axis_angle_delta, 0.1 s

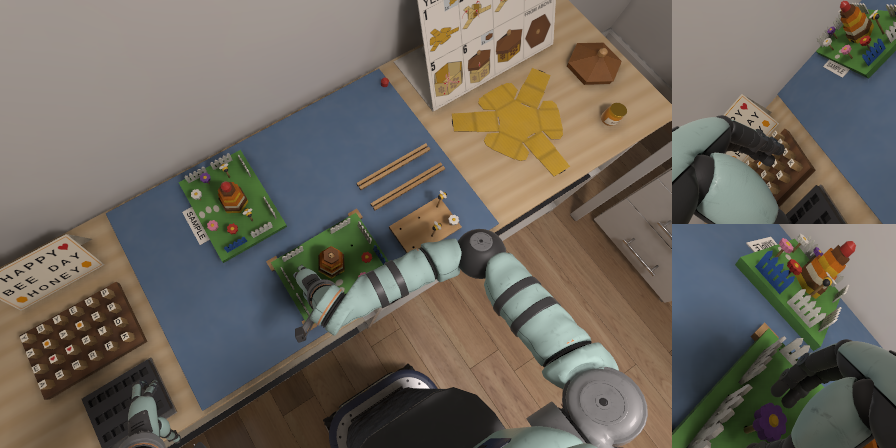R 504 28 62, -4 0 -100, 100 -1 -4, 39, tips 13 13 105, 20 65 105, 6 66 106. L 418 353 251, 0 0 -100, -100 0 0, 81, tips 13 10 103, 18 -89 104, 3 -89 105. Base. Camera 304 80 1098, 27 -17 -95, -52 -85 0

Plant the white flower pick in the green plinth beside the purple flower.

right position: 0.0 -0.1 1.5; gripper: 4.0; thumb: 0.0 0.0 0.0; index: 0.0 0.0 0.0; middle: 0.0 0.0 0.0
